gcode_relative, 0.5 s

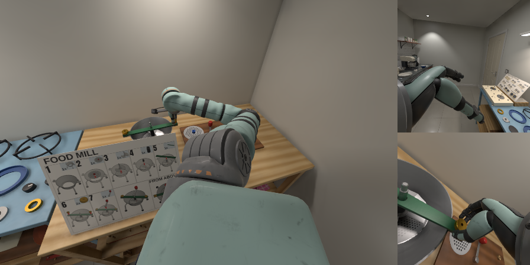R 233 -624 169, 0 2 -100, 27 -96 -2, 27, tips 12 19 104, 18 58 105, 3 58 105. L 390 249 585, 70 -47 -54, -67 -69 -27, 81, tips 13 10 103, 18 -89 104, 3 -89 105. Base. Head -80 43. Camera 21 -82 631, 10 -72 -69, -98 -17 3

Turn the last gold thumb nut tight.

T1 G91 G1 X-1.6 Y0.8 Z0.9 A-0.3 B0.1 C59.6 S32.4
T1 M100 (index) 0.0 3.1 0.1
T1 M100 (middle) 0.6 2.3 0.0
T2 G91 G1 X-1.3 Y0.4 Z0.3
